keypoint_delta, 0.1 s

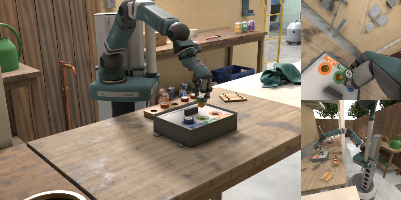R 162 376 1204, -2 100 0, 53 1 -85, 17, tips 15 24 125, 16 67 126, 7 44 63. Base. Camera 511, -1 30 95, 100 3 0

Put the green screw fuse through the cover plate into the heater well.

R501518493510500485495500511t501510498i501489497m500500500 B500500500
